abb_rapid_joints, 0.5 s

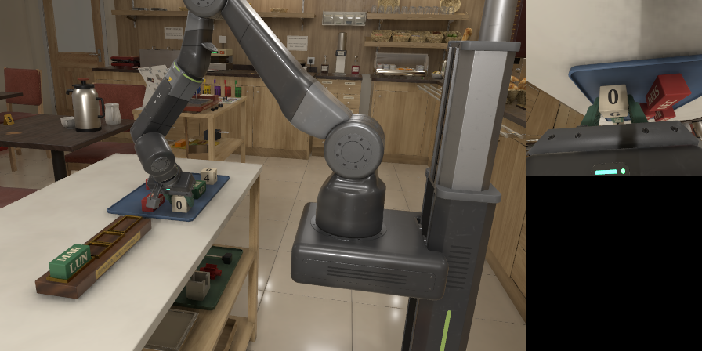R joints 5 54 89 123 -50 -52, 512 -151 30, 0 -65 -76, 100 0 -1, 43. Torso joints 477. Base. Camera 86 878 464, 18 -93 -31, -98 -20 2
MoveAbsJ [5.3,53.7,89.2,122.8,-49.9,-52.1], vmax, fine, tool0;
g_MoveTo 43.5;
Set_torso [477.0];
Set_base [0.0,0.0,0.0];

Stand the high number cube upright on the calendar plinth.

MoveAbsJ [5.5,46.5,94.1,121.2,-44.5,-42.3], vmax, fine, tool0;
g_MoveTo 33.7;
Set_base [0.0,-0.2,0.0];
